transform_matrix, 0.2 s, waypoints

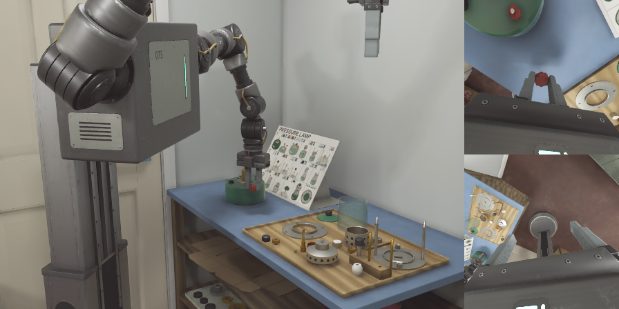R 555 -103 607, 0 0 -100, 0 -100 0, 110. L 146 663 104, 0 -1 -100, 97 -23 0, 26. Base. Camera 580 -1041 639, -28 93 -23, 96 28 -2
right matrix: 1.000 0.000 -0.001 0.555 0.000 -1.000 0.000 -0.103 -0.001 0.000 -1.000 0.607; gripper: 0.110
left matrix: 0.228 0.974 0.002 0.146 0.974 -0.228 -0.011 0.663 -0.010 0.005 -1.000 0.104; gripper: 0.026
base: 0.000 0.000 0.000

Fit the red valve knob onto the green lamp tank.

right matrix: 1.000 0.000 0.000 0.555 0.000 -1.000 0.000 -0.103 0.000 0.000 -1.000 0.607
left matrix: 0.227 0.974 0.001 0.123 0.974 -0.227 -0.008 0.723 -0.007 0.003 -1.000 0.119; gripper: 0.000
